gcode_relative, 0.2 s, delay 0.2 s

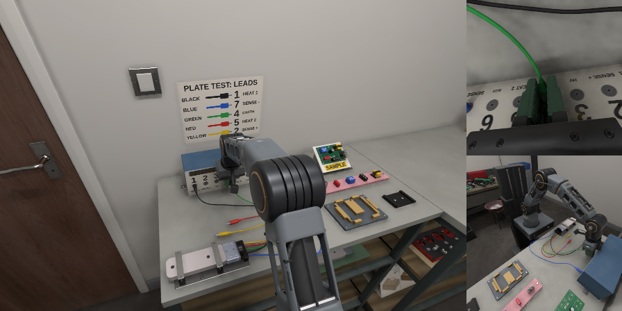R 618 17 58, 23 2 -97, -7 100 0, 11. Base. Camera 24 145 586, 80 -19 -56, -24 -97 0

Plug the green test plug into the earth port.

G91 G1 X-4.5 Y-0.6 Z-0.2 A0.2 B0.2 C-0.1 S0.0
